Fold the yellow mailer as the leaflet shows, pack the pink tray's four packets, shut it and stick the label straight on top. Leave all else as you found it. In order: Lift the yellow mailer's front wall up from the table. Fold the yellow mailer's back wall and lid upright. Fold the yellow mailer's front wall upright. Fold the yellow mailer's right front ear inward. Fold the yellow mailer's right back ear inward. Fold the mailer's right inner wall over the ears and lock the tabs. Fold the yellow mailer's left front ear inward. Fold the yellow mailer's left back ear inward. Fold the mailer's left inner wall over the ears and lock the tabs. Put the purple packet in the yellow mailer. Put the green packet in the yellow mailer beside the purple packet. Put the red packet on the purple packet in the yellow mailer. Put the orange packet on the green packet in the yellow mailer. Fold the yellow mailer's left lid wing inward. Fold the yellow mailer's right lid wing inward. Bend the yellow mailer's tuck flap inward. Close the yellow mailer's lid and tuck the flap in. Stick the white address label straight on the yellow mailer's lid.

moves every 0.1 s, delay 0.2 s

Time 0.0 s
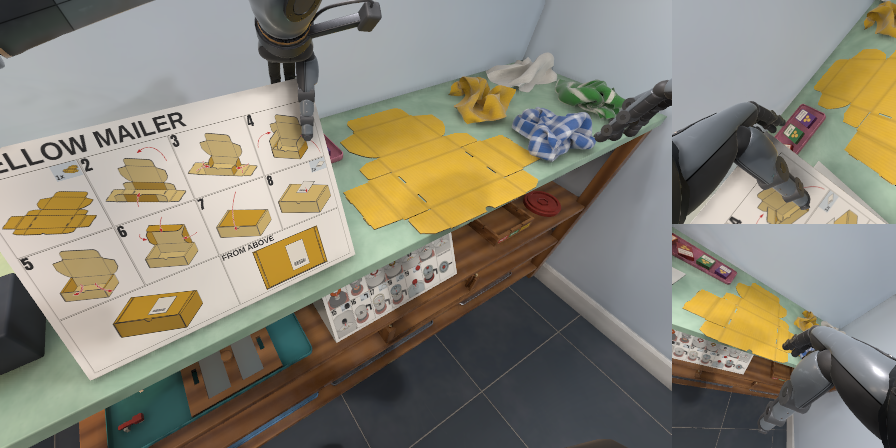C548 R599559333500600501483499599096t517487622i529606624m506607625r482607621e618582255 L487562369500600500517500401096t517513622i529394623m506393625r482393621e417522294

hold
R500498500 L500498500
R500492500e500492500 L500492500e500492500
R500485500e500484499 L500484500e500484500
R500478499e500479500 L500478499e500479500
R499473499e501476503 L499474499e500477499
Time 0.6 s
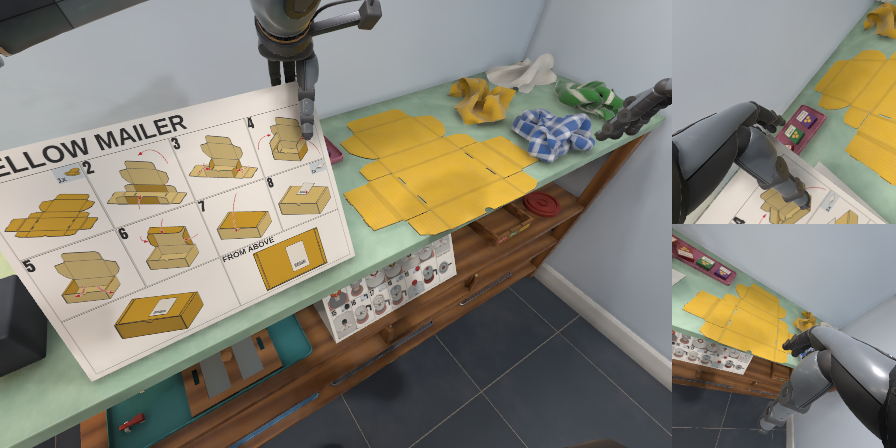C548 R599559333500600501483499599096t517487622i529606624m506607625r482607621e618581255 L487562369500600500517500401096t517513622i529394623m506393625r482393621e417522293

R500475500e501477502 L499475500e500478500
R500478500e500478500 L500477500e500479500
R500479500e500479499 L500480500e500479500
R500478500e500479500 L500479500e500478500
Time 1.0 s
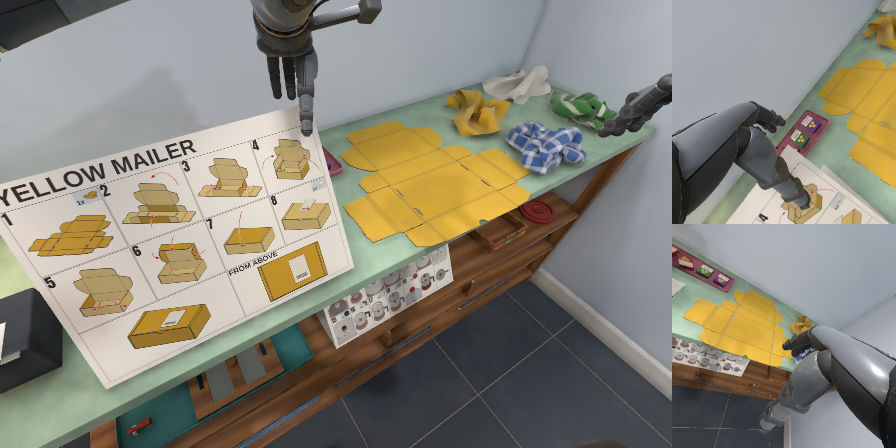C548 R599558333500600501483499599096t517487622i529606623m506607625r482607621e619581256 L487561369500600500517500401096t517513622i529394623m506393625r482393621e418521293

R500479500e500479500 L500479500e500478500
R500479500e500479500 L500478500e500478500
R500479500e500479500 L500479500e500479500
R500481500e500481499 L500481500e499480500
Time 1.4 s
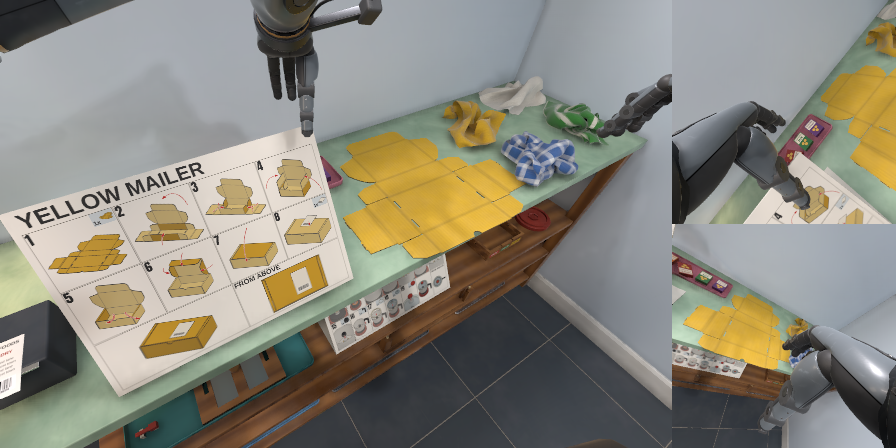C548 R599558333500600501483499599096t517487622i529606624m506607625r482607621e619582256 L487561369500600501517500401096t517513622i529394623m506393625r482393621e418523293

R500486499e499484497 L500486500e499482501
hold
R500499500
hold
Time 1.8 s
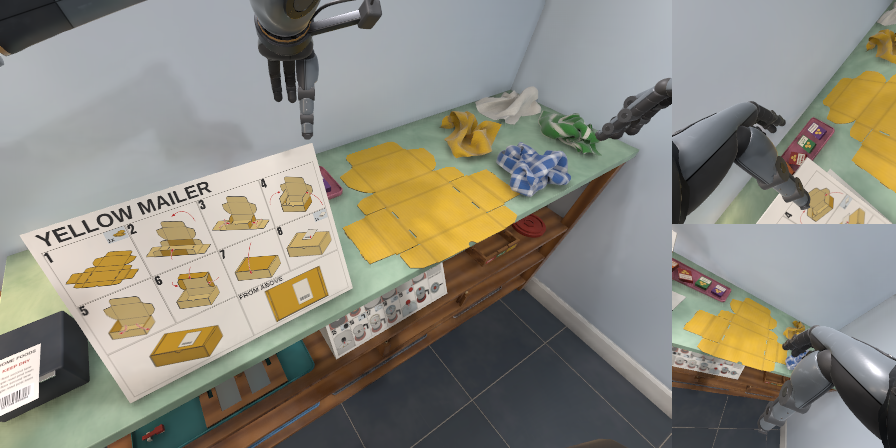C548 R599559333500600501483499599096t517487622i529606624m506607625r482607621e618582255 L487562369500600501517500401096t517513622i529394623m506393625r482393621e418523294

L500498500
hold
R499499499
B499500496
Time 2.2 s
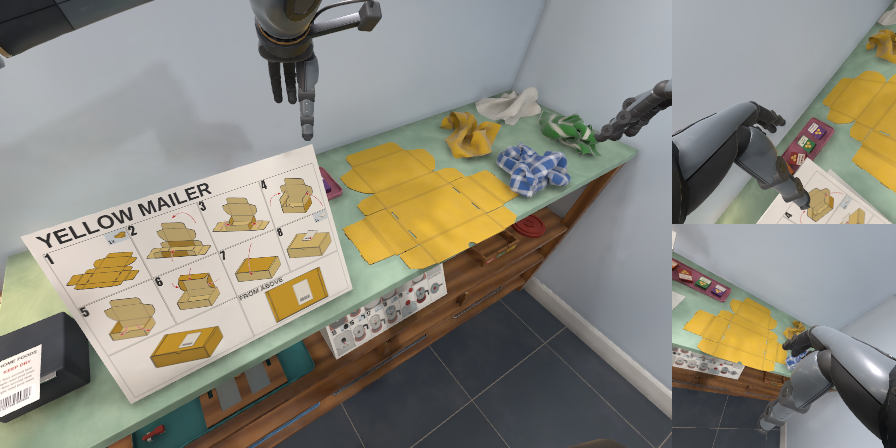C548 R599559333500600501483499599096t517487622i529606623m506607625r482607621e618582255 L487562369500600500517500401096t517513622i529394623m506393625r482393621e417522293

B496500488
L500500500 B492500477
R502499498 L502499499 B489500468
B486501459
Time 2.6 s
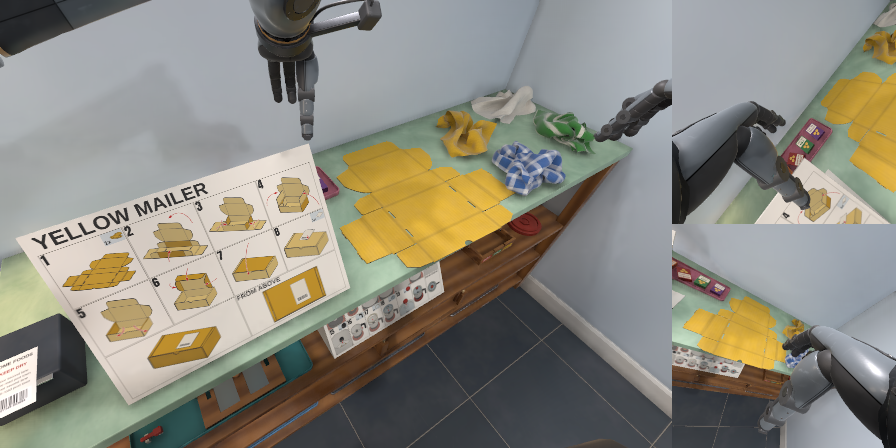C548 R599559333500600500483500599096t517487622i529606623m506607625r482607621e618582256 L487562369500600500517500401096t517513622i529394623m506393625r482393621e417522293

L502499498 B483501451
R501500498 B480501444
B478501439
L501499499 B476501432
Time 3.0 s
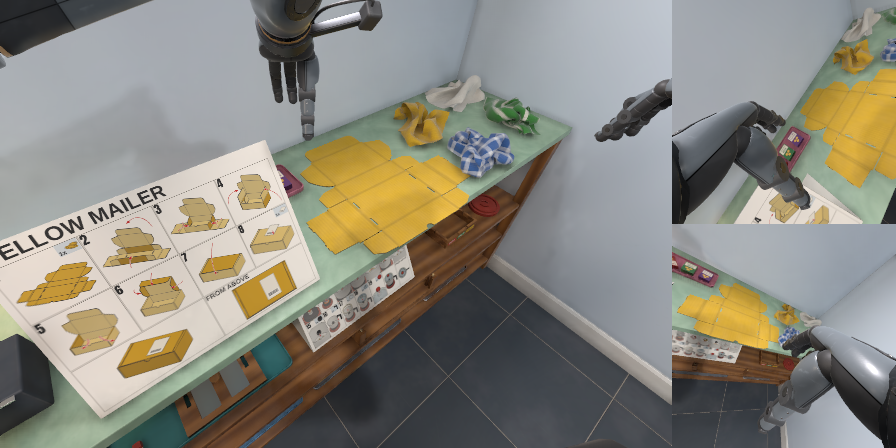C548 R599559333500600501483499599096t517487622i529606623m506607625r482607621e617582258 L488562369500600500517500401096t517513622i529394623m506393625r482393621e416522293

B474502427
R501499499 B472502422
B471502420
B471502419
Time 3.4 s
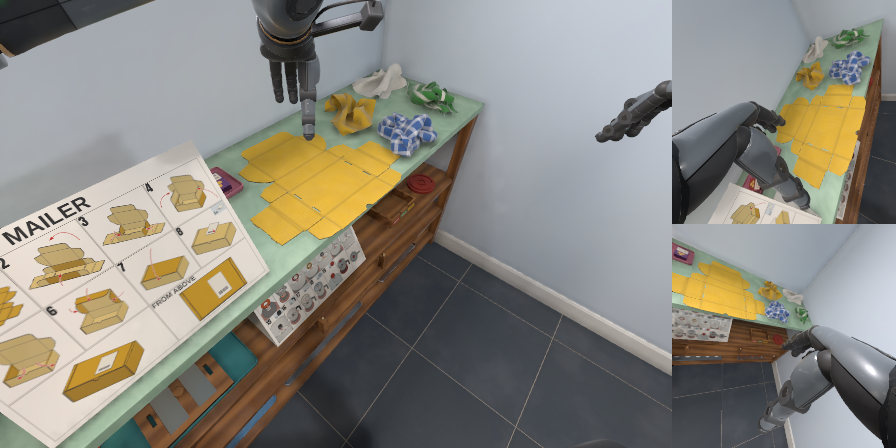C548 R599559333500600500483500599096t517487622i529606623m506607625r482607621e617582260 L488562369500600500517500401096t517513622i529394623m506393625r482393621e415522292

B471502417
B471503417
B471503419
B472502422
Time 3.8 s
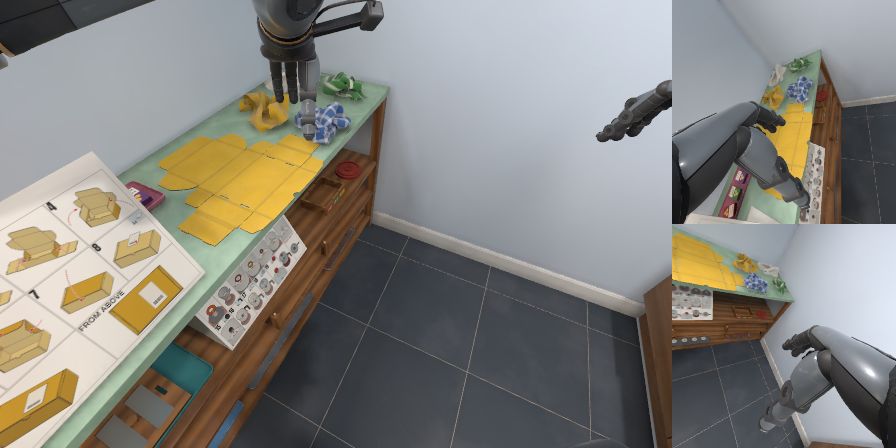C548 R599559333500600501483499599096t517487622i529606623m506607625r482607621e617582260 L488562369500600500517500401096t517513622i529394623m506393625r482393621e415522293

B474502428
B475502431
B477502436
B479502444
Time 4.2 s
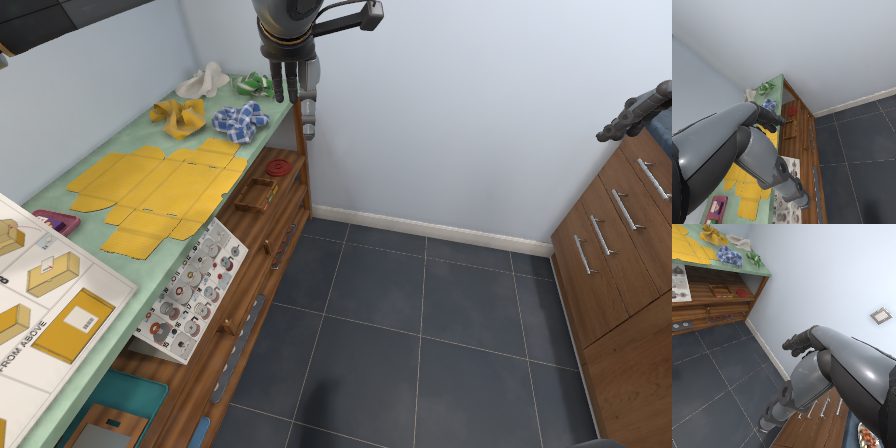C548 R599559333500600501483499599096t517487622i529606623m506607625r482607621e617582260 L488562369500600500517500401096t517513622i529394623m506393625r482393621e415522293

L499500500 B482501451
B485501459
R497500501 B488501466
L497501501 B491501474
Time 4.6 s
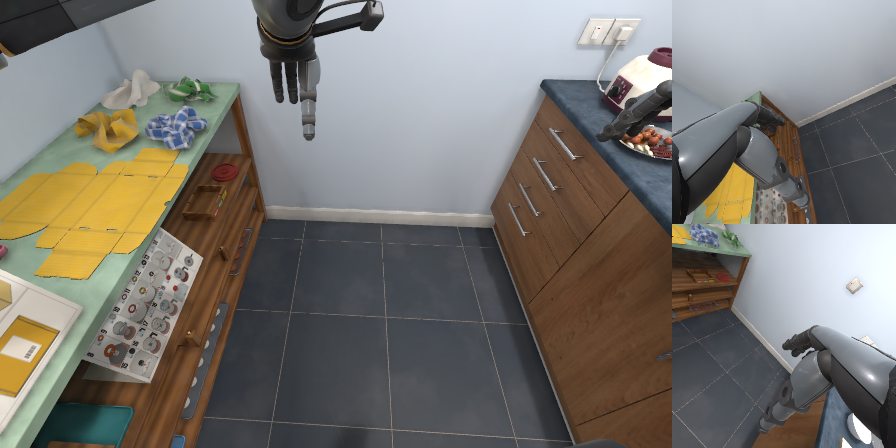C547 R599559333500600501483499599096t517487622i529606623m506607625r482607621e618582255 L488562369500600501517501401096t517513622i529394623m506393625r482393621e417522294

B494501483
R499500502 L498500501
B503501497
B509501498
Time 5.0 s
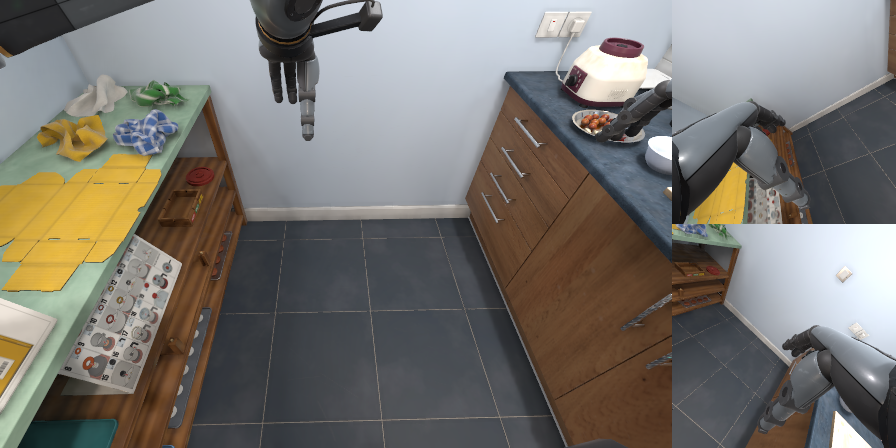C548 R599559333500600501483499599096t517487622i529606623m506607625r482607621e618582256 L487562369500600501517501401096t517513622i529394623m506393625r482393621e417522294

B516501494
B523500491
B530500487
B536500485
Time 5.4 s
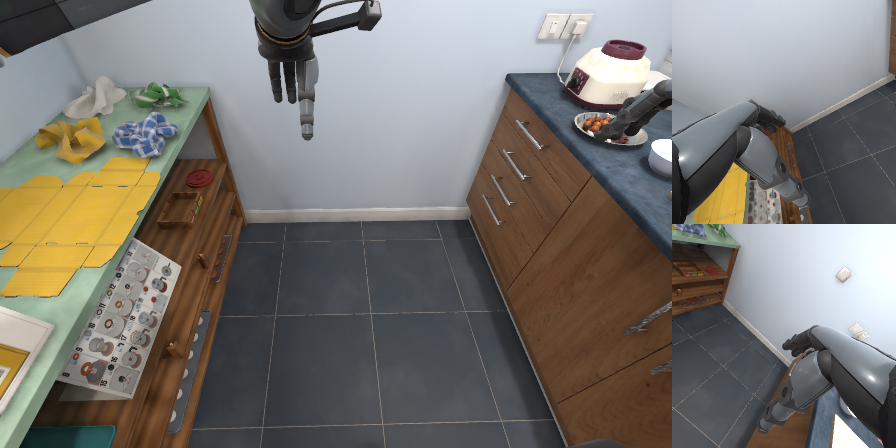C547 R599559333500600501483499599096t517487622i529606623m506607625r482607621e619582255 L487562369500600501517501401096t517513622i529394623m506393625r482393621e418522293

B542500485
B547499483
R499500501 B553499481
B558499481
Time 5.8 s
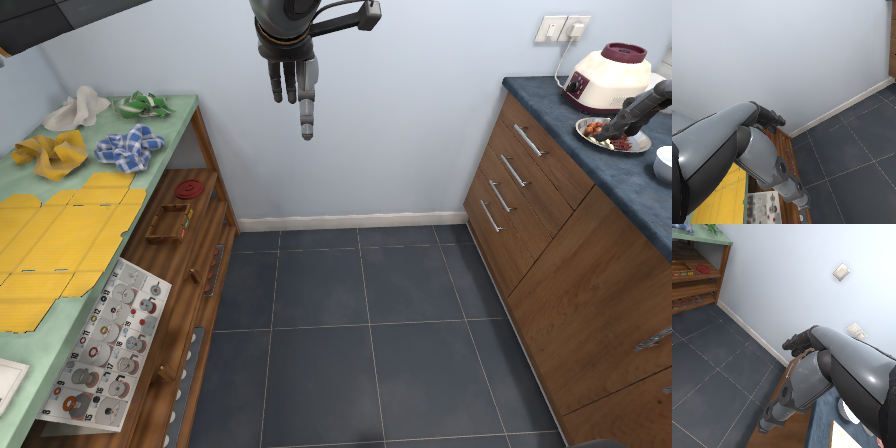C547 R599559333500600501483499599096t517487622i529606623m506607625r482607621e619582254 L487562369500600501517501401096t517513622i529394623m506393625r482393621e417522291

B562499481
L500501501 B565498479
B568498479
B571498480
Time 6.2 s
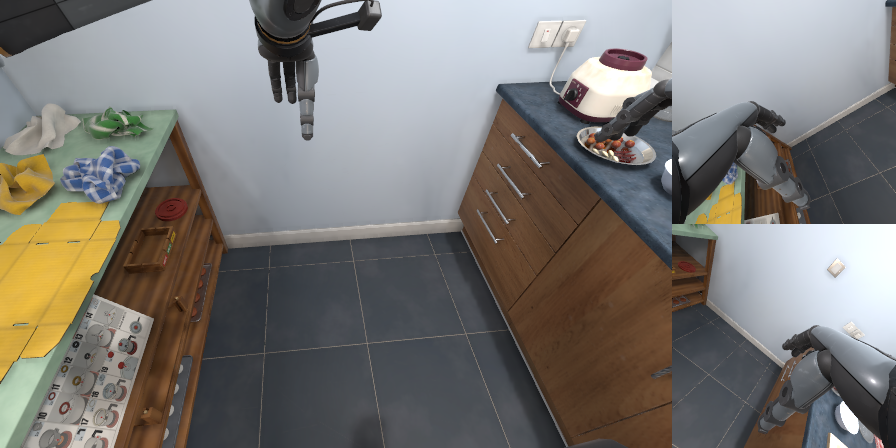C548 R599559333500600501483499599096t517487622i529606623m506607625r482607621e619582253 L487562369500600501517501401096t517513622i529394623m506393625r482393621e418522290

R501500500 B573498481
B573498480
B573498481
B573498481
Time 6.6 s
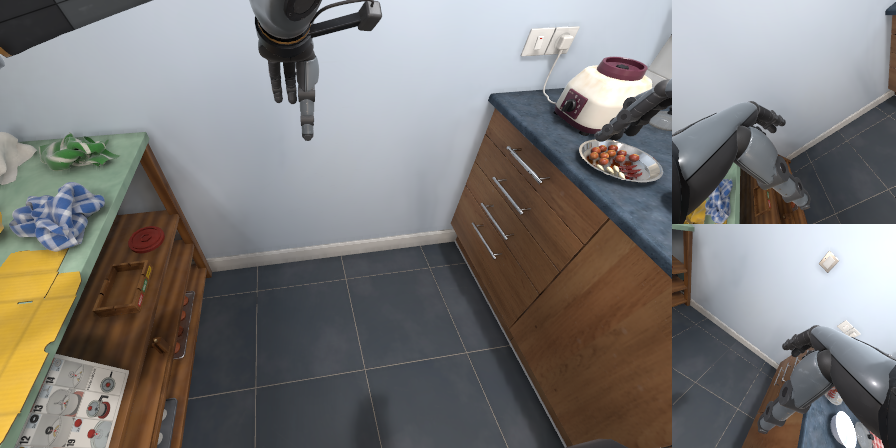C548 R599559333500600501483499599096t517487622i529606623m506607625r482607621e619582255 L487562369500600500517500401096t517513622i529394623m506393625r482393621e418522293

R500500499 B573498482
B571498483
B569498484
B565498484
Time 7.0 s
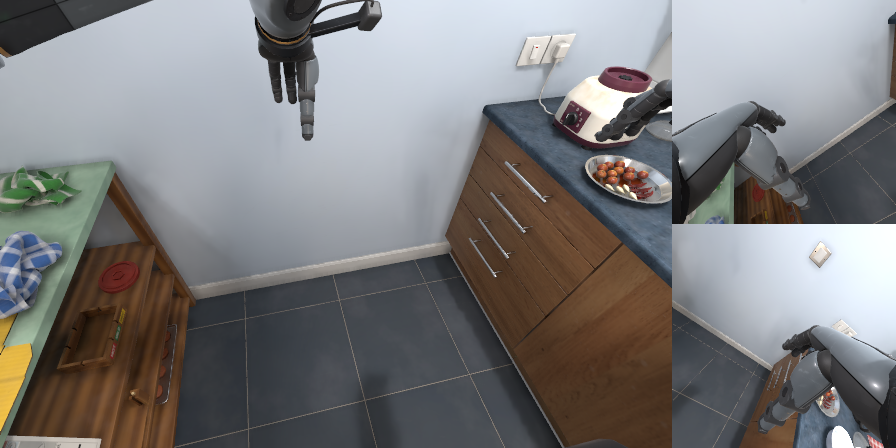C548 R599559333500600501483499599096t517487622i529606623m506607625r482607621e618582255 L487562369500600500517500401096t517513622i529394623m506393625r482393621e417522293

B562498486
B557499487
B553499489
B547499489
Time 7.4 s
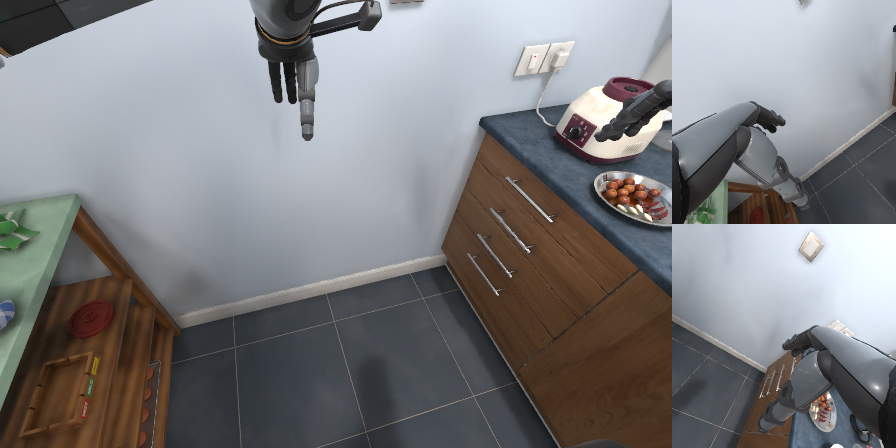C548 R599559333500600501483499599096t517487622i529606623m506607625r482607621e619582252 L487562369500600500517500401096t517513622i529394623m506393625r482393621e418522290

B543499490
B537499492
B530499494
B522499495
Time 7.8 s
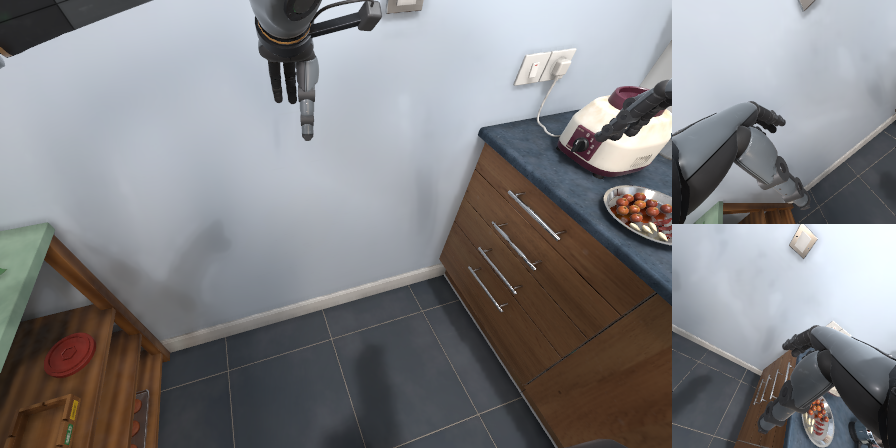C548 R599559333500600501483499599096t517487622i529606623m506607625r482607621e619582253 L487562369500600500517500401096t517513622i529394623m506393625r482393621e418522291

B516499497
B509499498
B503499500
B500499504
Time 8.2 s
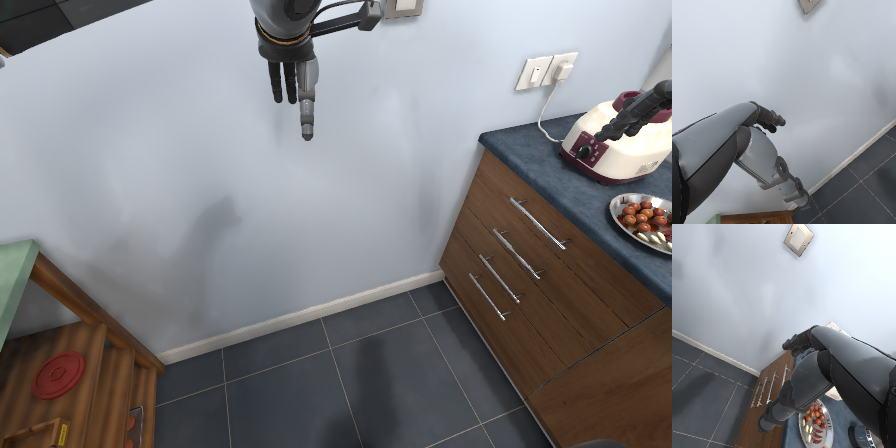C548 R599559333500600501483499599096t517487622i529606623m506607625r482607621e618582254 L487562369500600500517500401096t517513622i529394623m506393625r482393621e418522293

B500499509
B501499516
B501499524
R498500502 L498501501 B501499531
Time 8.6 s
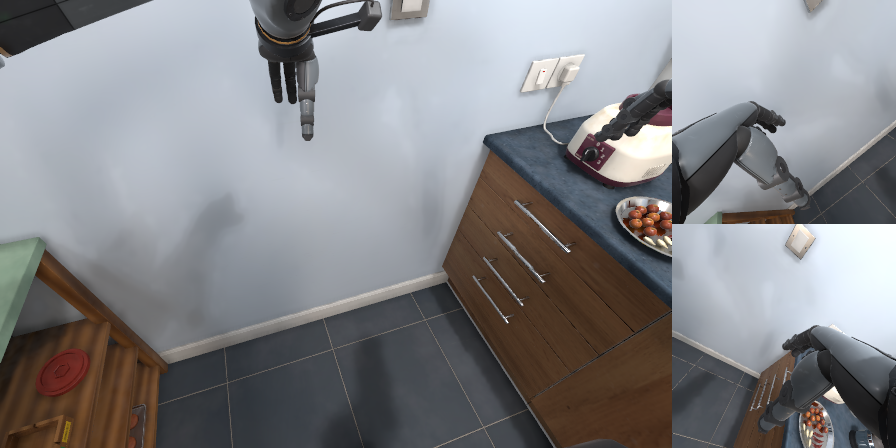C547 R599559333500600501483499599096t517487622i529606623m506607625r482607621e618582255 L487562369500600501517501401096t517513622i529394623m506393625r482393621e418522294

L498500500 B501499537
L498499499 B502499542
B502499548
R499500501 B502500554
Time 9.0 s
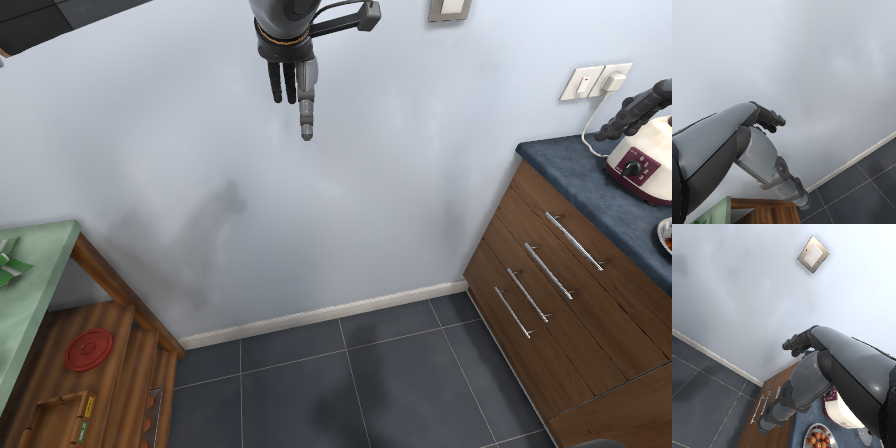C548 R599559333500600501483499599096t517487622i529606623m506607625r482607621e619582253 L487562369500600500517500401096t517513622i529394623m506393625r482393621e418522295

B502500559
B503500563
B503500568
L499500500 B503500572
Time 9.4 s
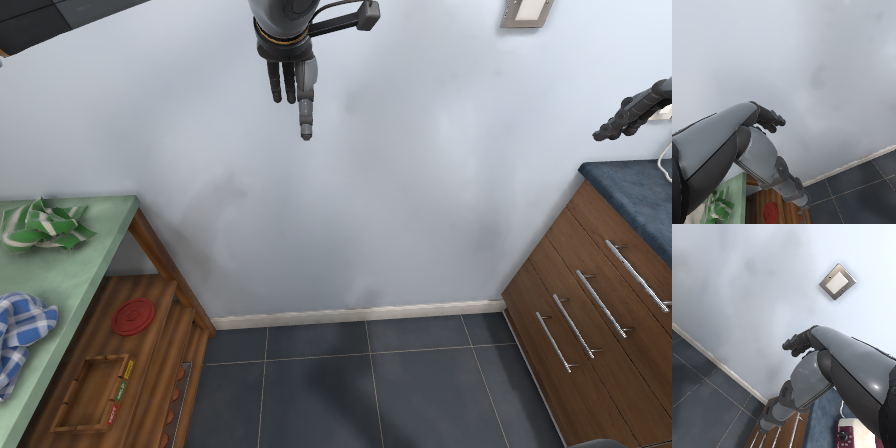C548 R598559333500600501483499599096t517487622i529606623m506607625r482607621e619582252 L487562369500600500517500401096t517513622i529394623m506393625r482393621e419522295

B503500576
B504500579
L499499499 B504499583
B504499585
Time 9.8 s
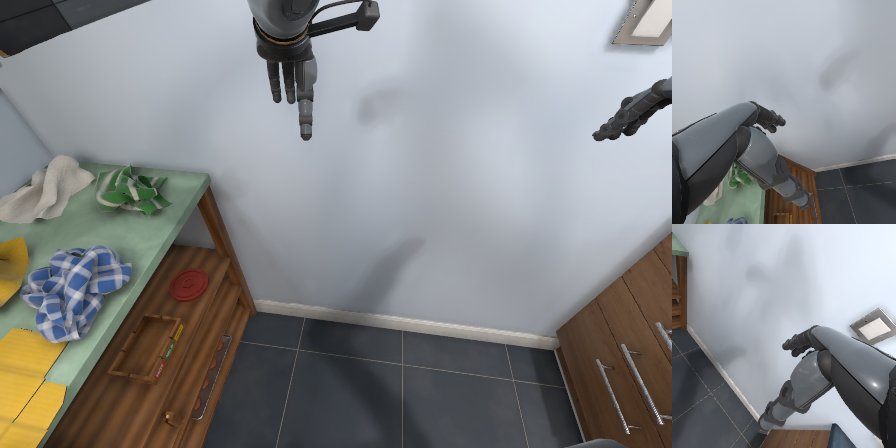C548 R598559333500600501483499599096t517487622i529606623m506607625r482607621e618582255 L487562369500600500517500401096t517513622i529394623m506393625r482393621e417522293

B504499586
R499499499 B504499587
L500500499 B504499589
B504499589
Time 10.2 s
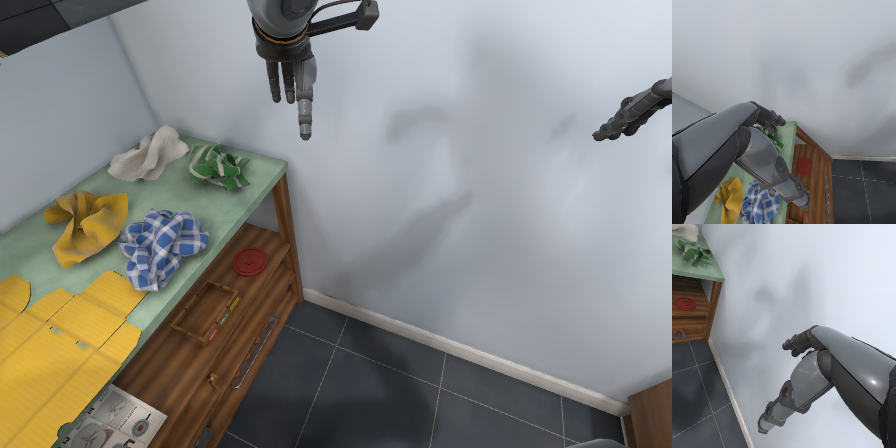C548 R599559333500600501483499599096t517487622i529606623m506607625r482607621e620581251 L487562369500600500517500401096t517513622i529394623m506393625r482393621e419522296

R499500500 B504499589
B504499588
B505499587
B505499585
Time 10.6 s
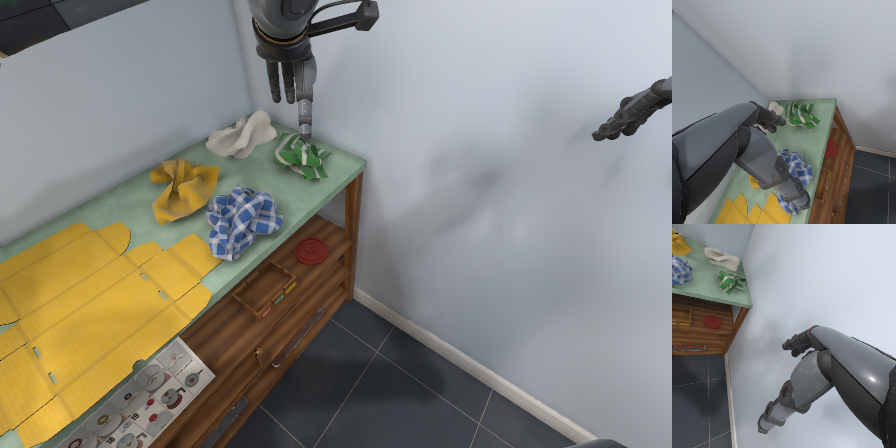C548 R598559333500600500483500599096t517487622i529606623m506607625r482607621e620581251 L487562369500600500517500401096t517513622i529394623m506393625r482393621e419522296

B504499583
B504499581
B504499577
B504499572
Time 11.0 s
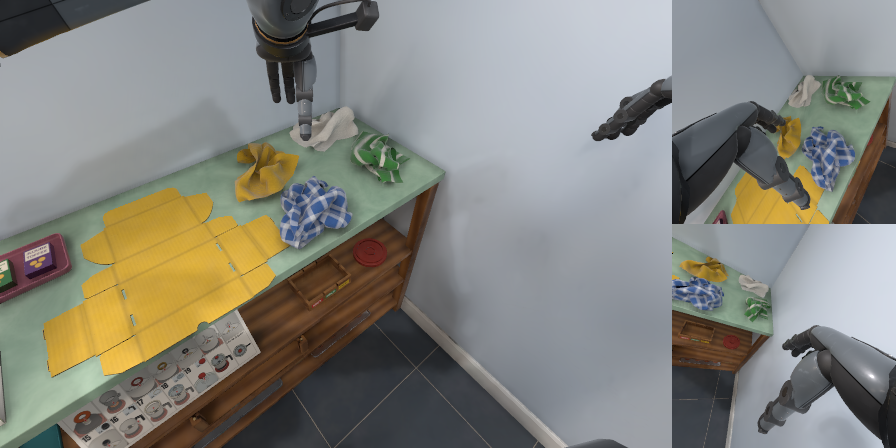C548 R598559333500600500483499599096t517487622i529606623m506607625r482607621e619581251 L487562369500600500517500401096t517513622i529394623m506393625r482393621e419522295

R501500499 B503499569
B503499564
B504499559
B504499553
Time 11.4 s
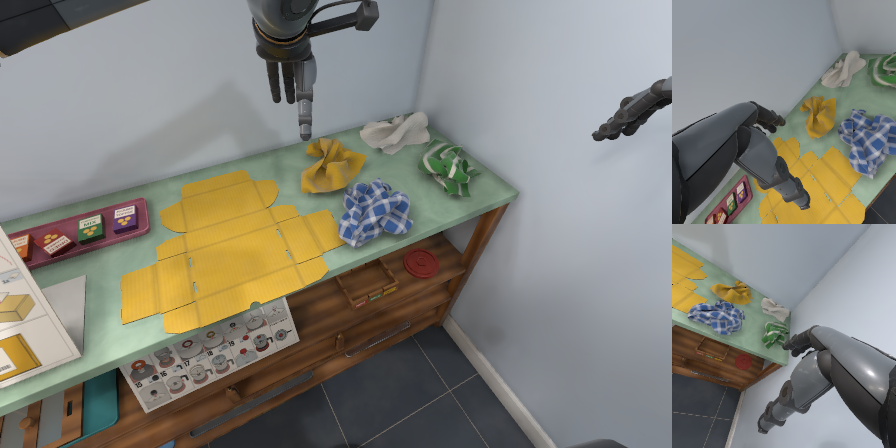C548 R598559333500600501483499599096t517487622i529606623m506607625r482607621e619581252 L487562369500600500517500401096t517513622i529394623m506393625r482393621e419522295

L501500500 B503498549
B502498544
R501499499 B502498536
R501499498 B503498529
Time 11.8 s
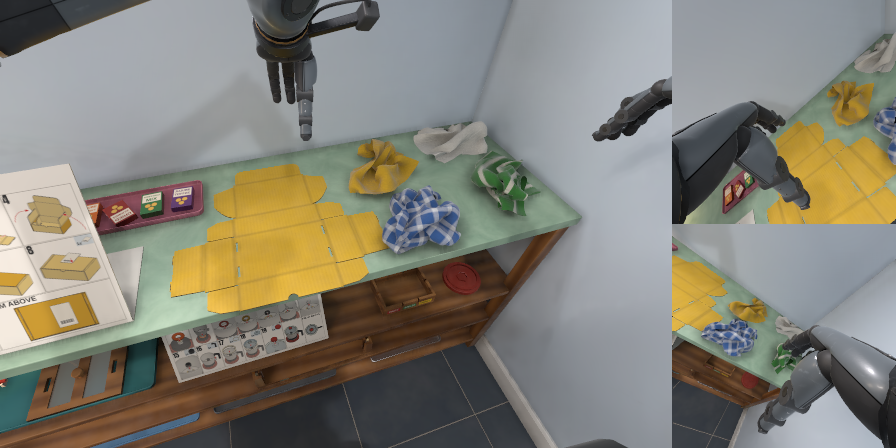C548 R598559333500600501483499599096t517487622i529606623m506607625r482607621e619581253 L487562369500600500517500401096t517513622i529394623m506393625r482393621e418522294

L501500500 B502498523
L502500501 B501498517
R501500499 B501498510
L501499499 B501498503
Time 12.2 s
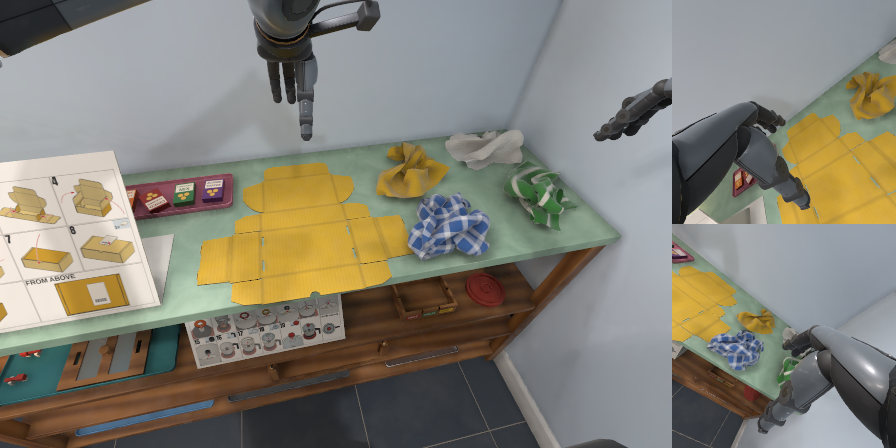C548 R599559333500600501483499599096t517487622i529606623m506607625r482607621e618582255 L487562369500600500517500401096t517513622i529394623m506393625r482393621e417522293

hold
hold
hold
hold
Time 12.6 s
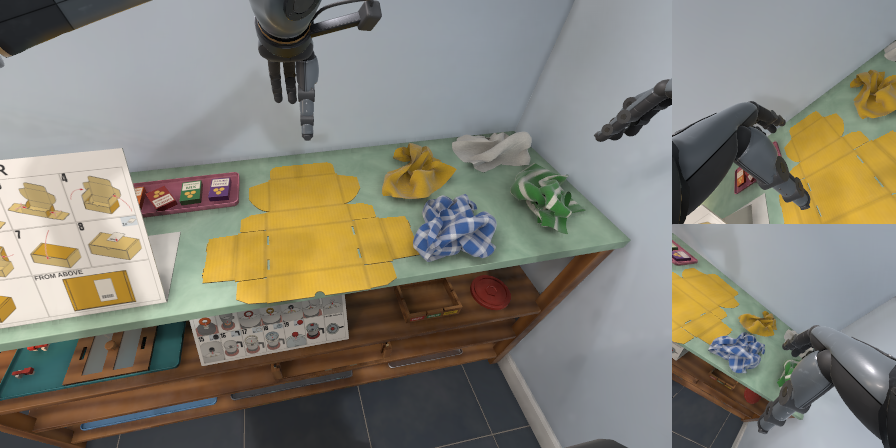C548 R599559333500600501483499599096t517487622i529606623m506607625r482607621e618582255 L487562369500600501517500401096t517513622i529394623m506393625r482393621e417522294

B500500500
L501501499500500499500
L505503499500500496500
L510506499500500492500
L516509497499500488500
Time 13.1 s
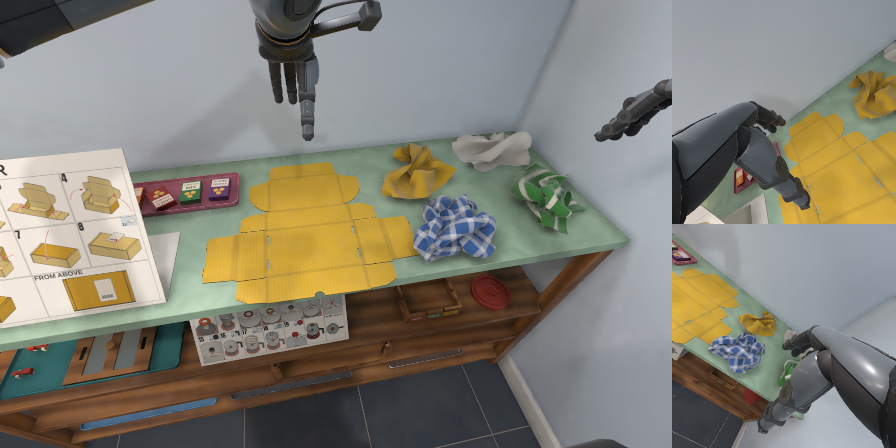C548 R599559333500600501483499599096t517487622i529606623m506607625r482607621e618582255 L488563369501600500517500401096t517513622i529394623m506393625r482393621e417522294

L521511495499499484500e495509501
L527511493498498479500e493512501
L531510491496497475500e491516501
L535509488494496470500e490519501
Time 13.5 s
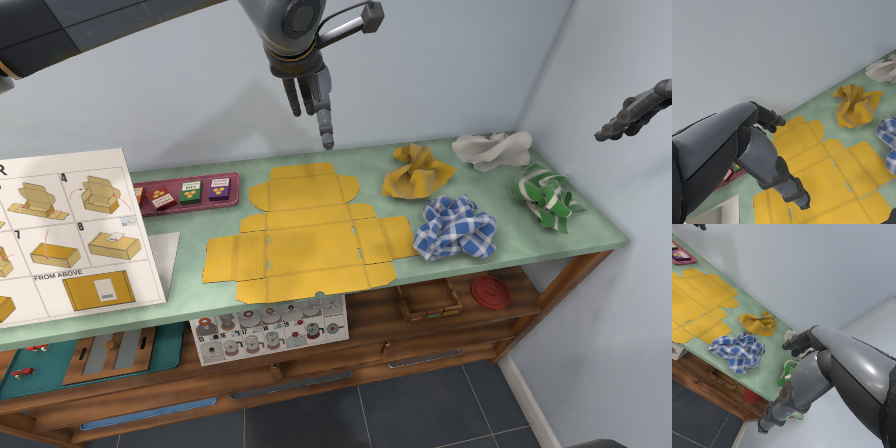C548 R599559333500600501483499599096t517487622i529606623m506607625r482607621e618582255 L498567367525597499517494402096t517513622i529394623m506393625r482393621e415527294

L537506485493495466500e488523500
L537500483490493462500e487526499
L536492482486491459500e487527498
L533485481483489455500e487529497
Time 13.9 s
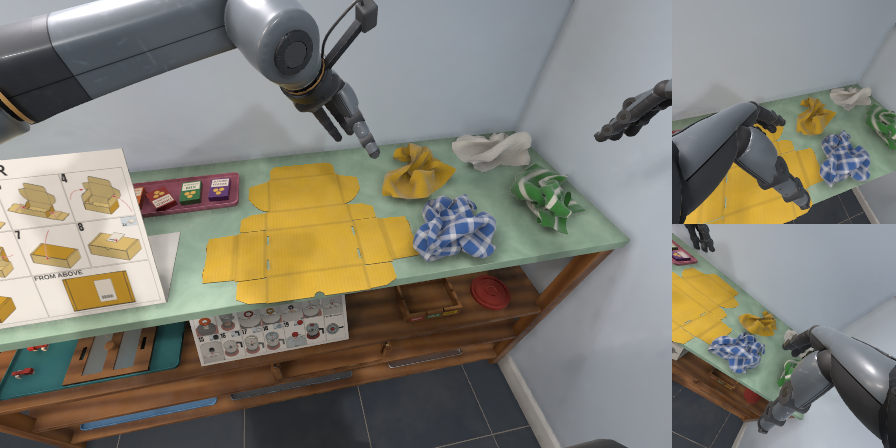C548 R599559333500600501483499599096t517487622i529606623m506607625r482607621e618582255 L515568360568573492517474405096t517513622i529394623m506393625r482393621e410536294

L527477481479488452500e484533494
L517471484475488449500e484534492
L507465488471487447500e485535490
L496460493468486445500e485534488
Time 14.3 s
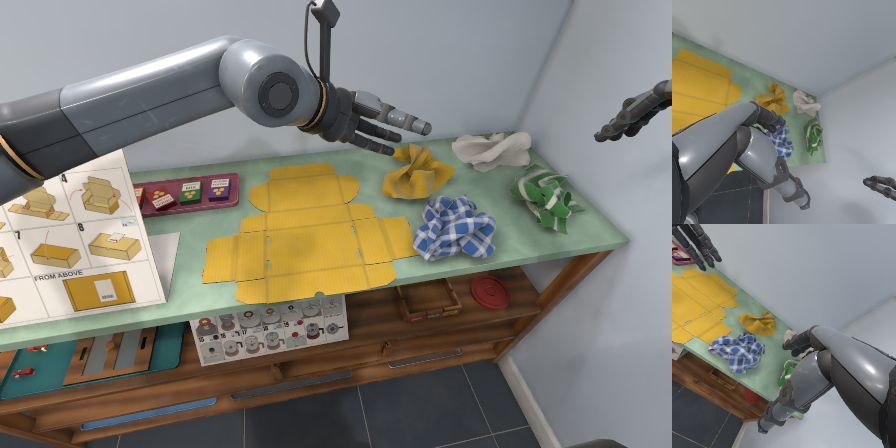C548 R599559333500600501483499599096t517487622i529606623m506607625r482607621e618582255 L527560353597521492505443418096t517513622i529394623m506393625r482393621e406545293

L484456499465487443500e487534487
L471455507462488441500
L459459515461488439500
L448469522460488438500
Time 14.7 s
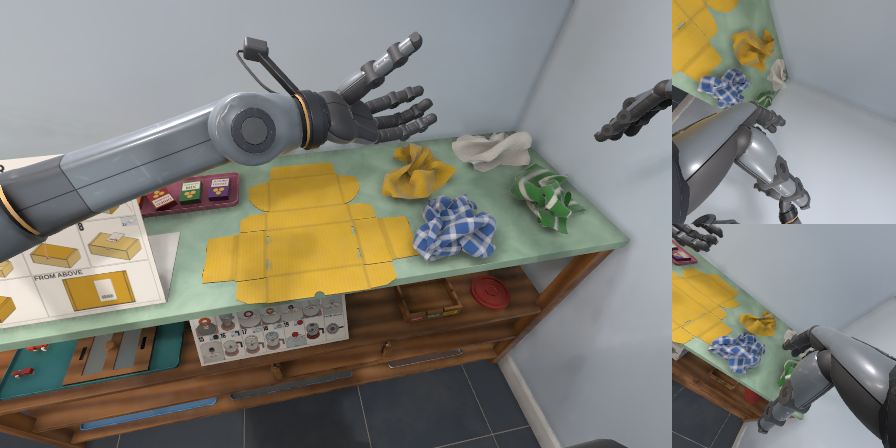C548 R599559333500600501483499599096t517487622i529606623m506607625r482607621e618582255 L523539352582446520461422451096t517513622i529394623m506393625r482393621e400558289

L439484527459488438500e498534487
L433500530459487438500e499531487
L431517531459486439500e502528489
L439531530460485443500e505524493
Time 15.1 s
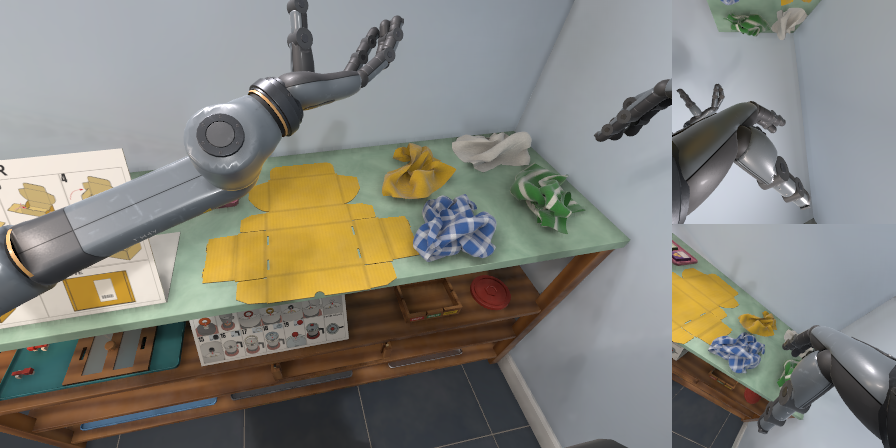C548 R599559333500600501483499599096t517487622i529606623m506607625r482607621e618582255 L497528365512431572410462478096t517513622i529394623m506393625r482393621e397571284

L453538527462486451500e510518499
L470542523464488459500e513513504
L483543518466490466500e515509507
L491545511467492470500e514507507
